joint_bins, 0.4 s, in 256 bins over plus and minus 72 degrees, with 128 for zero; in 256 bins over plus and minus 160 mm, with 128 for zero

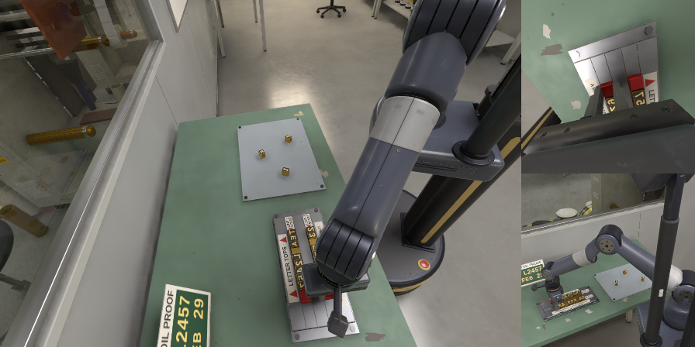R joints -72 66 56 0 58 -42, 240 563 22, 0 0 -100, 92 40 0, 20. Torso joints 526. Base. Camera 280 733 594, 27 -60 -75, -95 -30 -10

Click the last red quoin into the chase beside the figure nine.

128 127 129 127 128 128 69 129 128 128 128
